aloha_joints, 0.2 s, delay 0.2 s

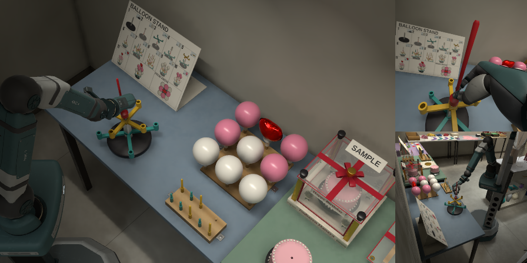R joints -57 21 129 -17 40, 318 457 224, -18 43 -88, 90 44 3, 0, tips 15 35 124, 16 53 126, 6 45 62. Torso joints 637. Base. Camera 574 -633 1597, 1 58 -82, 100 -1 1
[-0.993, 0.361, 2.255, -0.290, 0.696, 0.00, 0.015, 0.035, 0.124, 0.016, 0.053, 0.126, 0.006, 0.045, 0.062, 0.637, 0.000, 0.000, 0.000]

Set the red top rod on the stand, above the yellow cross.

[-0.991, 0.386, 2.254, -0.313, 0.695, 0.00, 0.016, 0.045, 0.121, 0.018, 0.043, 0.122, 0.006, 0.045, 0.062, 0.637, 0.000, 0.000, 0.000]
